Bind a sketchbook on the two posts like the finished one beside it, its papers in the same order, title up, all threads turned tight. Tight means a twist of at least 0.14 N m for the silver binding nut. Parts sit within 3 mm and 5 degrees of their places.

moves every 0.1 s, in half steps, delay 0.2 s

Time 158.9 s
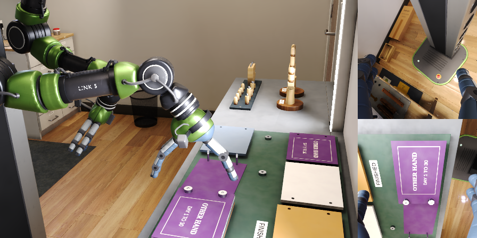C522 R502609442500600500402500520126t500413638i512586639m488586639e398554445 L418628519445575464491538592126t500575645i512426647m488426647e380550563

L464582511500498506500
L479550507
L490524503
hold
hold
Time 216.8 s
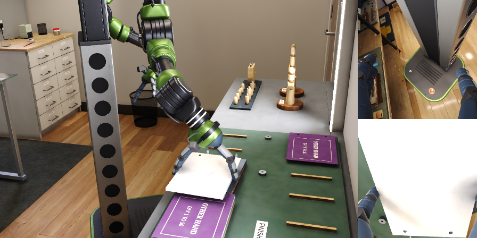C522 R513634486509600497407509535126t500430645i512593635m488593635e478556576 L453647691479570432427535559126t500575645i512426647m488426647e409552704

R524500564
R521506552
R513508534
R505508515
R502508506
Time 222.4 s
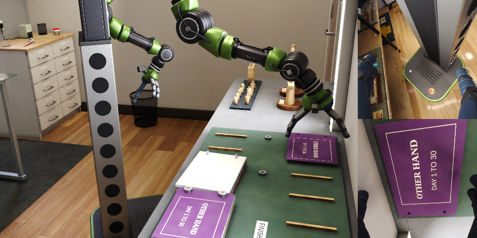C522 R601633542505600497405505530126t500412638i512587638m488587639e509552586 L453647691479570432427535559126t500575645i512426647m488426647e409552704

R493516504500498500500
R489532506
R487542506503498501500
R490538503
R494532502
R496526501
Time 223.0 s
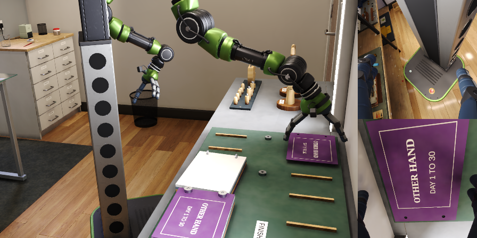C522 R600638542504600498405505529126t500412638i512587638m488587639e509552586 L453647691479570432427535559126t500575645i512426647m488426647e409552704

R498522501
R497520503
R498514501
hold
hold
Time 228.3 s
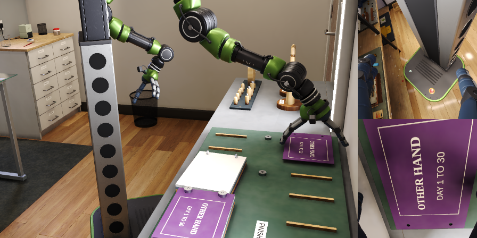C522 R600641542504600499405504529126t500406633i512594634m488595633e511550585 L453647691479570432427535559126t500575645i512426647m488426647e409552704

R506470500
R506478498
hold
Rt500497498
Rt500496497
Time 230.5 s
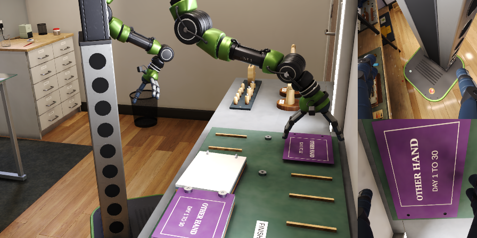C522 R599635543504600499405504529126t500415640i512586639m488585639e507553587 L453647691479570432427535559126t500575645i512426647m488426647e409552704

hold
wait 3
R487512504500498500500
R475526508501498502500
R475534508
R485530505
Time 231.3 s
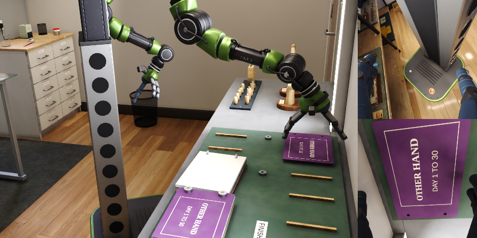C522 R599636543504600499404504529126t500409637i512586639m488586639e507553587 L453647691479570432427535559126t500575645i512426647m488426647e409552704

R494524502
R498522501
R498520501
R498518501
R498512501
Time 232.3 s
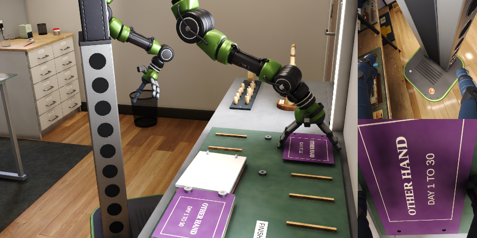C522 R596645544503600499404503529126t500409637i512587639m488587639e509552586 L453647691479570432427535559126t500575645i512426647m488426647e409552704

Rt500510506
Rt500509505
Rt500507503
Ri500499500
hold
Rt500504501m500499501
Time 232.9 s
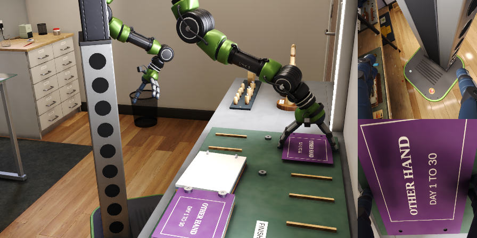C522 R596645544503600499404503529126t500419642i512587639m488587639e509552586 L453647691479570432427535559126t500575645i512426647m488426647e409552704

Rt500505501
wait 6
R496500501
hold
R496498501
hold
R496496501
R496492501
R496488501
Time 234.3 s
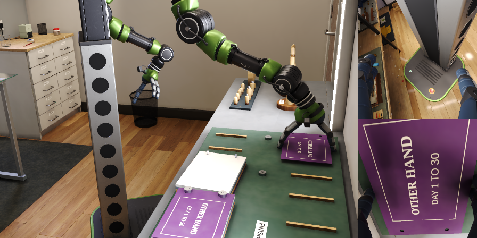C522 R596645544503600499404503529126t500422642i512587638m488587639e509552586 L453647691479570432427535559126t500575645i512426647m488426647e409552704

R498482501
R498476501
R501470502
R499470503
R499478503
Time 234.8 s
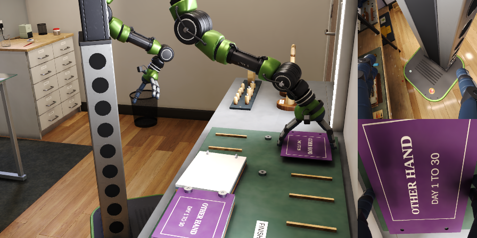C522 R596642544503600499404503529126t500422642i512587638m488587639e507553586 L453647691479570432427535559126t500575645i512426647m488426647e409552704

R496488501
hold
hold
hold
R497478499
R492458496
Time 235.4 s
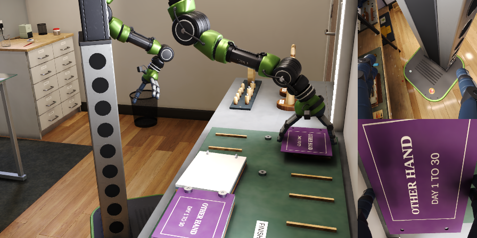C522 R596639544503600499404503529126t500422642i512587638m488587639e506553587 L453647691479570432427535559126t500575645i512426647m488426647e409552704

R469446482
R441452466
R414468447499502498500
R400482435
R394494430
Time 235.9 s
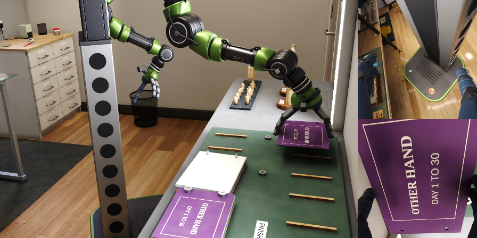C522 R590631540503600499404504529126t500422642i512587638m488587639e500555589 L453647691479570432427535559126t500575645i512426647m488426647e409552704

R394498430499502498500
R394498430
R392498431
R392498431498502501500
R394498430498504501500
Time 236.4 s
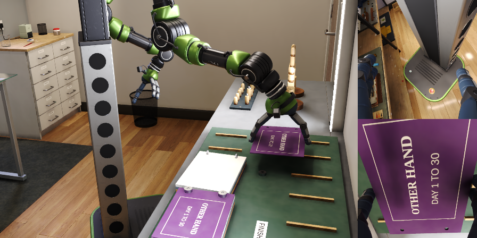C522 R568630525505600499405506530126t500422642i512587638m488587639e488559590 L453647691479570432427535559126t500575645i512426647m488426647e409552704

R394498430
R394498430501502502500
R394498430501502502500
R394498430503502501500
R392498431
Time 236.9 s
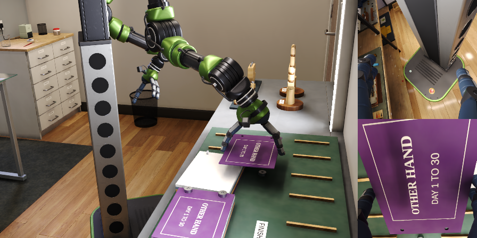C522 R545630509505600498405505532126t500422642i512587638m488587639e482559590 L453647691479570432427535559126t500575645i512426647m488426647e409552704

R394498430501502504500
R396498430501502504500
R402504436501504504500
R424514453
R451526471
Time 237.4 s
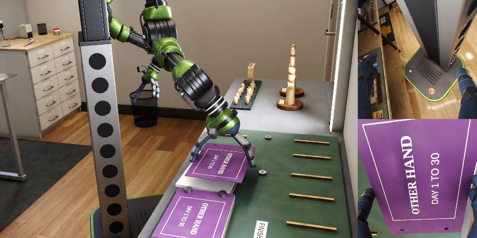C522 R522630494504600500406504533126t500422642i512587638m488587639e480558583 L453647691479570432427535559126t500575645i512426647m488426647e409552704

R477522488
R492512496
hold
hold
hold
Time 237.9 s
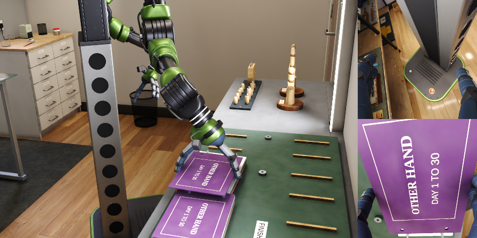C522 R513634489503600500406503534126t500422642i512587638m488587639e479556577 L453647691479570432427535559126t500575645i512426647m488426647e409552704

hold
hold
hold
R501498504
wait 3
R507498523
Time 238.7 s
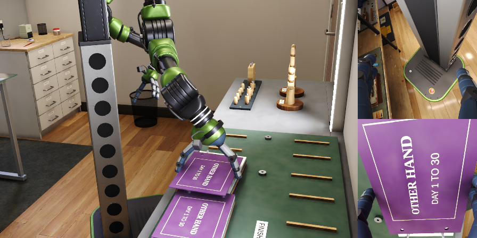C522 R514634489503600500406503534126t500422642i512587638m488587639e479556577 L453647691479570432427535559126t500575645i512426647m488426647e409552704

R514500546
R520504565
R521504567
R517506555
R513510540
R507510523502500499500
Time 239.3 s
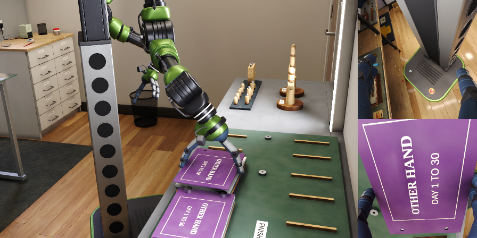C522 R517635498503600500406503534126t500422642i512587638m488587639e478559585 L453647691479570432427535559126t500575645i512426647m488426647e409552704

R503510510
R499508503
R498508501
R498512501
R499514503
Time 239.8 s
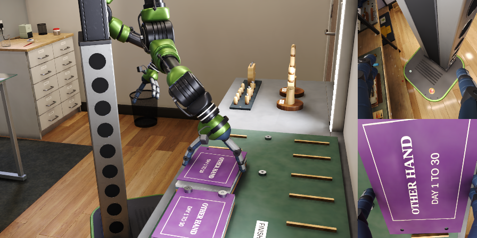C522 R518637503503600501406503534126t500422642i512587638m488587639e478559589 L453647691479570432427535559126t500575645i512426647m488426647e409552704

R499512503
hold
hold
hold
hold
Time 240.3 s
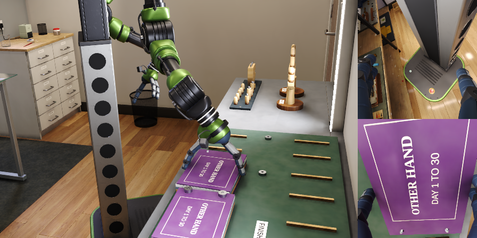C522 R518639503503600501406503534126t500423642i512587638m488587639e478559588 L453647691479570432427535559126t500575645i512426647m488426647e409552704

Rt500501500i500499500m500499500
Rt500499500i500501499m500501499
Rt500497500i500502498m500502498
Rt500496500i500504497m500504497
Rt500493497i500507496m500506496
Rt500483488i500513492m500514491
Rm500511493
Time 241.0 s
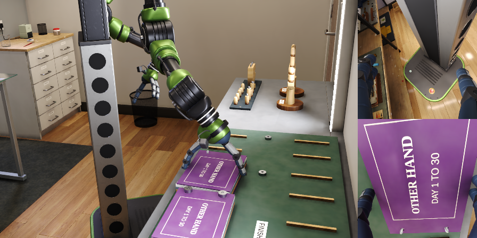C522 R518640503503600501406503534126t500420642i512589636m488589637e478559588 L453647691479570432427535559126t500575645i512426647m488426647e409552704

Rm500504497
Rt500497497i500501500m500496502
Ri500497502m500495503
Ri500494504
Ri500495503
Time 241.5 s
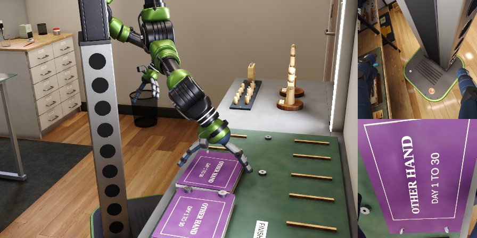C522 R518640503503600501406503534126t500405632i512601630m488598632e478559588 L453647691479570432427535559126t500575645i512426647m488426647e409552704

Rt500498499
R498496501
R499486503
R499476503499500503500
R501468502499500504500
R500464500
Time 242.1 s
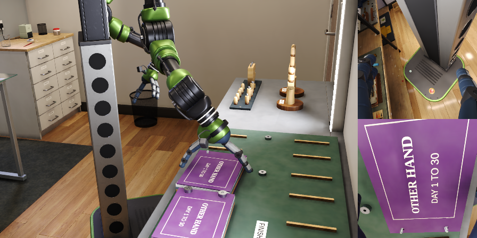C522 R518639503503600501406503534126t500404631i512595633m488596633e478559588 L453647691479570432427535559126t500575645i512426647m488426647e409552704

R501464502499500504500
R501466502
R501476502
R500488500501500502500
hold
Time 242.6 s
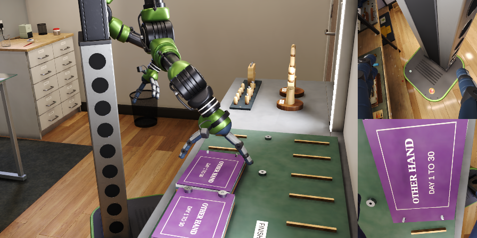C522 R518632503500600500406500534126t500404631i512595633m488596633e477560590 L453647691479570432427535559126t500575645i512426647m488426647e409552704

hold
R501498502
hold
Rt500503502i500497502m500496502
Rt500510507i500490507m500490507
Rt500517511i500483511m500483511
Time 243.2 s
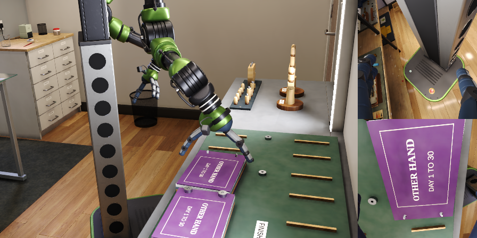C522 R518630503499600500406499534126t500404631i512595633m488596633e478560590 L453647691479570432427535559126t500575645i512426647m488426647e409552704

Rt500518512i500482512m500482512
Ri500487508m500486508
hold
hold
hold
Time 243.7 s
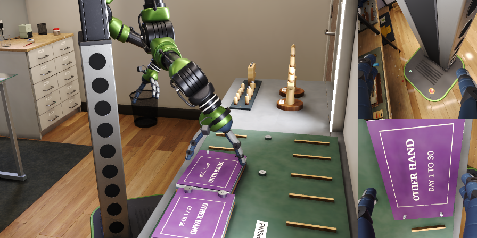C522 R518630503499600500406499534126t500423645i512576646m488576646e478560590 L453647691479570432427535559126t500575645i512426647m488426647e409552704

R503486501500484500500t500505500i500495500m500495500
R507474502500466500500t500512500i500487500m500487500
R515474502499436498500t500512500m500488500
R521486502500412500500t500511499i500490499m500488500
R528496502500394500500t500511500i500489500m500488500
R530498501502388499500t500511500i500489500m500488500
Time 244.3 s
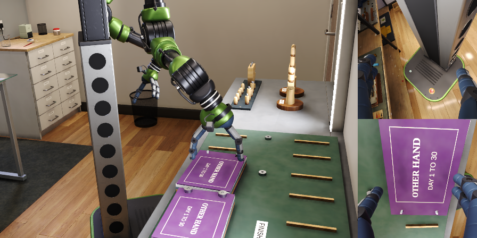C522 R520628503499600500402499517111t500435646i512564647m488563647e478559588 L453647691479570432427535559126t500575645i512426647m488426647e409552704

R530498501502388499500t500512500i500488500m500488500
R528498502501388497500t500511499i500489499m500488496
R528498504502388499500t500511494i500488494m500488491
R528498504502388499500t500512489i500488489m500487485
R532498501500388500500t500513486i500487486m500488488
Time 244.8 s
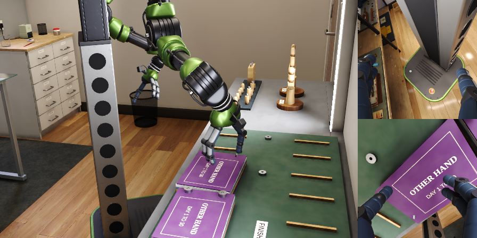C522 R526627503499600499420499440078t500451645i512548647m488546646e484555573 L453647691479570432427535559126t500575645i512426647m488426647e409552704

R533498498496388499500t500512489i500489489m500489492
R537500491493388498500t500511494i500490494m500495498
R540502487489388497500t500505498i500498498m500496500
R539502490491388499500t500505499i500495499m500496500
R535500497494388500500t500503498i500497499m500497499
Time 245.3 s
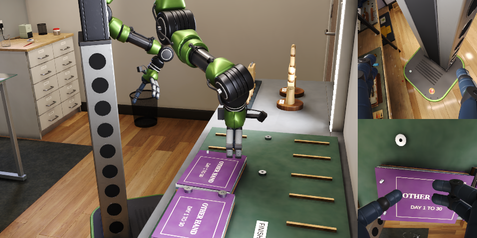C522 R533628502501600498492498400041t500470630i512529631m488528631e494547561 L453647691479570432427535559126t500575645i512426647m488426647e409552704

R528496508499388504500t500502500i500497500
R522494516502388508500t500504499i500498500m500497499
R519492519505388509500t500500501m500499500
R517492520507388508500
R519494515504388505500
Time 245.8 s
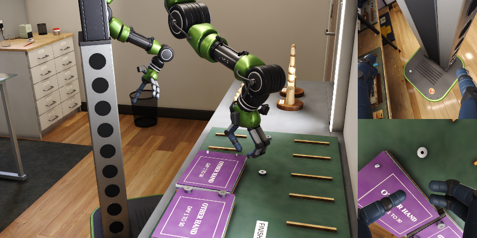C522 R540628502503600496569495428032t500475629i512524630m488524630e504543559 L453647691479570432427535559126t500575645i512426647m488426647e409552704

R522496510501388504500m500501500
R525498505501388502500
R526498504500388500500
R526498504500388500500
R526500504498390501500
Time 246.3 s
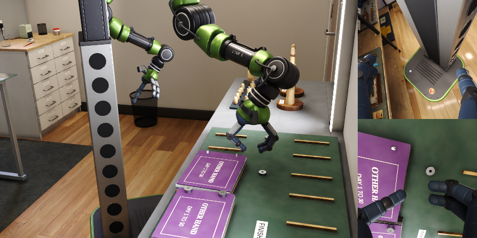C522 R545627504500600500600500504031t500475630i512524630m488524630e507546567 L453647691479570432427535559126t500575645i512426647m488426647e409552704

R525516505498398501500
R520532504497412499500
R511546503499442498500
R505546503499470498500
R501532502
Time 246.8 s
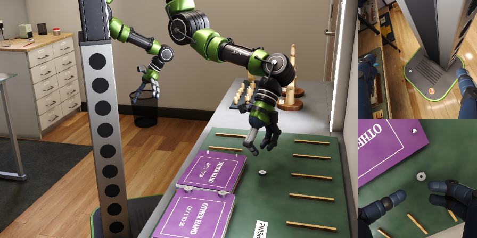C522 R551630505500600500567500574032t500475630i512524630m488524630e503551576 L453647691479570432427535559126t500575645i512426647m488426647e409552704

R499516503
hold
hold
hold
hold
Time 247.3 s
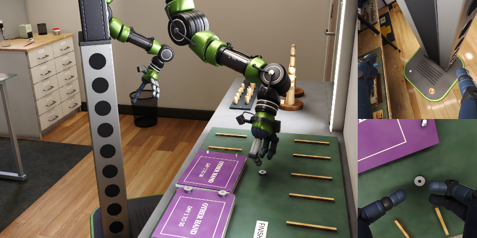C522 R552636505500600500557500582032t500475630i512524630m488524630e503551576 L453647691479570432427535559126t500575645i512426647m488426647e409552704

R498498501
R498506501
R501522502
R501534504
R502540506
R500536506498502501500
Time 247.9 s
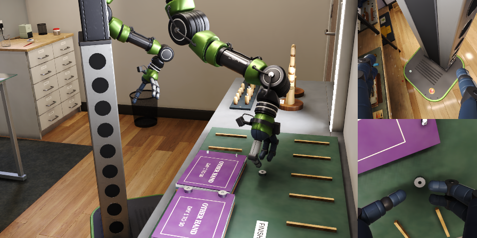C522 R552638505500600500557500582032t500475630i512524630m488524630e503551575 L453647691479570432427535559126t500575645i512426647m488426647e409552704

R499528504
R499520503
R499516503500500500500
R499512503
hold
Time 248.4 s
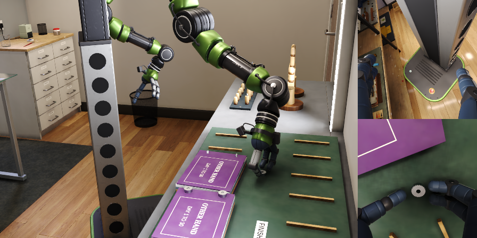C522 R552646505500600500558500582032t500475630i512524630m488524630e507548573 L453647691479570432427535559126t500575645i512426647m488426647e409552704

hold
hold
Rt500505499i500496500m500496500
Ri500495500m500495500
Rt500505500
Rt500505500i500495500m500495500
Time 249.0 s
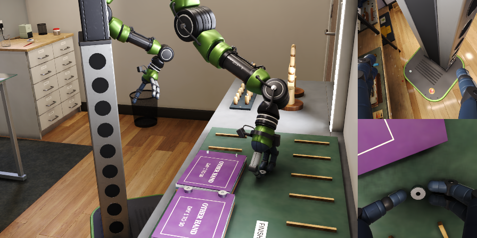C522 R552647506500600500558500582028t500477629i512522630m488522630e508548572 L453647691479570432427535559126t500575645i512426647m488426647e409552704

Rt500504500i500495500m500495500
Rt500505500i500495500
Rt500505500i500495500m500495500
Rt500499500i500498500m500495500
Rt500501499i500499499m500499499
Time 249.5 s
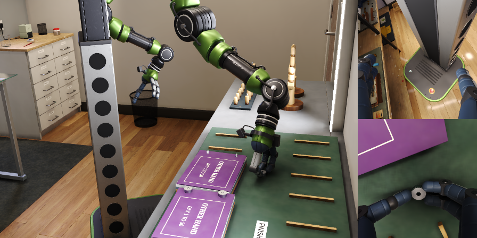C522 R552647506500600500558500582015t500484629i512515631m488516630e508548572 L453647691479570432427535559126t500575645i512426647m488426647e409552704

Rt500502498
Rt500504498i500499499m500500499
R498498501
Rm500498500
R498496501
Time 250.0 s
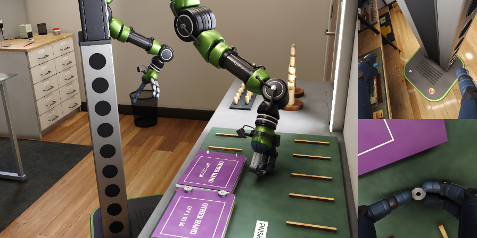C522 R552647506500600500558500582014t500484629i512515630m488516630e508548572 L453647691479570432427535559126t500575645i512426647m488426647e409552704

R498492501
R498486501
R499480503
R499478503
R499476503
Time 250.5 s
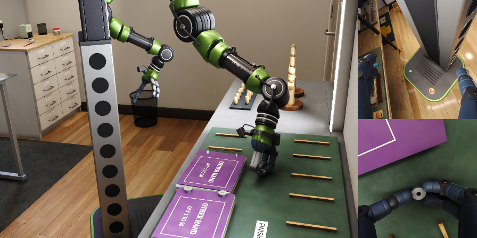C522 R552646505500600500558500582014t500484629i512515630m488515631e508548572 L453647691479570432427535559126t500575645i512426647m488426647e409552704

R498476501
R496476501
R498482501
hold
hold
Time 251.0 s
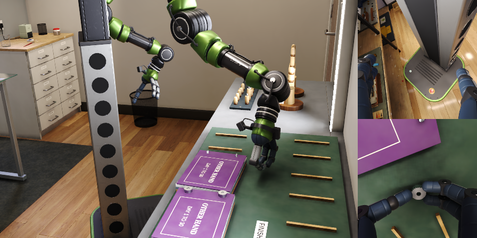C522 R552641505500600500558500582014t500484629i512515630m488515631e505550574 L453647691479570432427535559126t500575645i512426647m488426647e409552704

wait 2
R499488503e500492500 L498490501e500492500
R499476503t500502500i500498499m500498498e500480500 L498478501e500478500
R499468503e500470500 L499470503e500470500
R496474501e500474500 L499476503e502474499
hold
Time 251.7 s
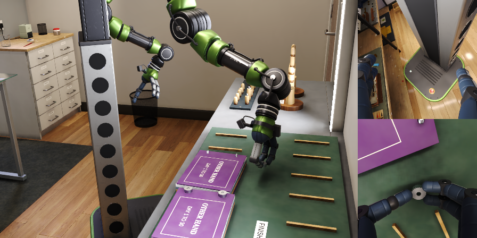C522 R552639506500600500558500582014t500484629i512515630m488515631e505549575 L453646691479570432427535559126t500575645i512426647m488426647e409551704

hold
hold
R490494514500478500500
R480490529500454500500
R468490546500428500500
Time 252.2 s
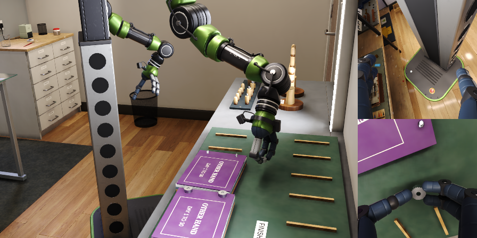C522 R552636505500600500557500582014t500484630i512515630m488516630e505546575 L453643691479570432427535559126t500575645i512426647m488426647e409547704

R461490556500412500500
R456494560500402500500
R456496560500400500500
R462496552499410498500
R469496541499428498500
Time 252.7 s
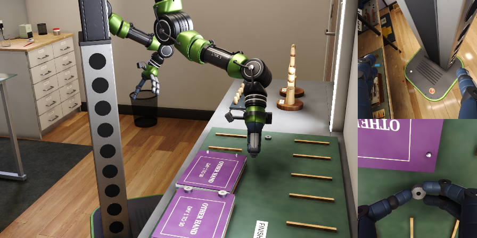C522 R546635515499600500510500599014t500484630i512515630m488515630e489554589 L453643691479570432427535559126t500575645i512426647m488426647e409548704

R481498525499454498500
hold
hold
hold
hold
